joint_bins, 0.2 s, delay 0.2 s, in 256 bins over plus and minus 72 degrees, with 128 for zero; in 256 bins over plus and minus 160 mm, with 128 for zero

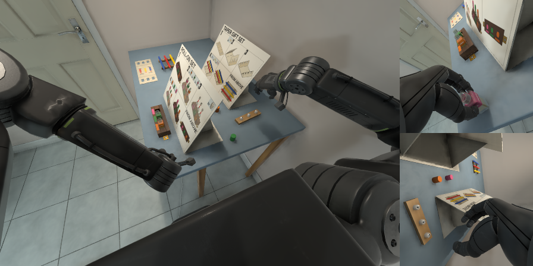R joints 125 104 -119 133 53 -67 4, 422 -439 190, 18 -50 -84, 94 35 0, 36, tips 13 15 104, 20 64 105, 5 63 105, -9 34 55, -18 33 50. L joints 112 -1 -131 134 54 -77 152, 349 13 51, 0 0 -100, -99 -15 0, 22, tips 13 -19 104, 20 -54 106, 5 -55 105, -8 -34 56, -18 -33 50. Torso joints 719. Base. Camera 119 -30 538, 53 -22 -82, -38 -92 0

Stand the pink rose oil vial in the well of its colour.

128 128 128 128 128 128 128 113 128 128 128 128 128 128 128 128 128 128 128 128 128 128 128 129 129 129 129 130 128 127 15 128 126 127 128 129 128 128 129 128 128 128 127 129 128 127 128 128 128 128
